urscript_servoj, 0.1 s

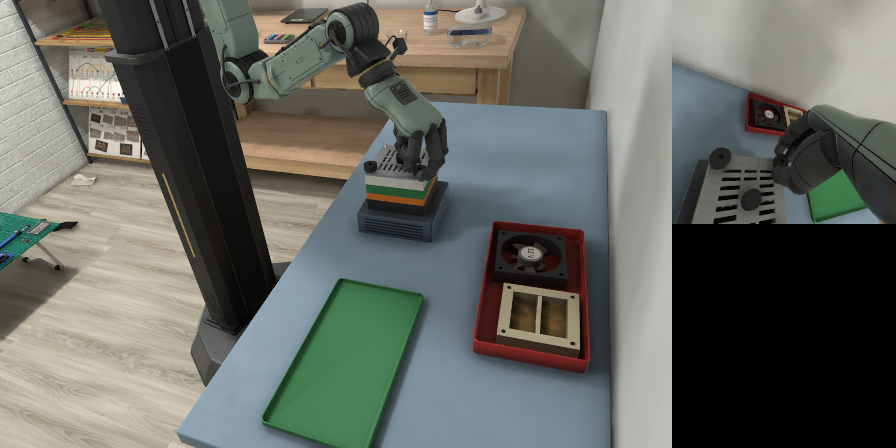R joints 12 2 117 -5 -83 8, 564 -96 152, 0 1 -100, 94 -34 0, 16, tips 19 38 148, 30 74 150, 8 73 149, -13 51 68. Torso joints 757. Camera 876 -818 623, -46 66 -60, 86 50 -12
servoj([0.2045, 0.0380, 2.0489, -0.0788, -1.4469, 0.1315])
rq_move(219)
set_thumb([0.019, 0.038, 0.148])
set_index([0.030, 0.074, 0.150])
set_middle([0.008, 0.073, 0.149])
set_ring([-0.013, 0.051, 0.068])
set_torso([0.757])

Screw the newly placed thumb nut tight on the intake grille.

servoj([0.0990, 0.0518, 2.0311, -0.3180, -1.5101, 0.4725])
rq_move(252)
set_thumb([0.022, 0.053, 0.144])
set_index([0.029, 0.064, 0.147])
set_middle([0.008, 0.068, 0.147])
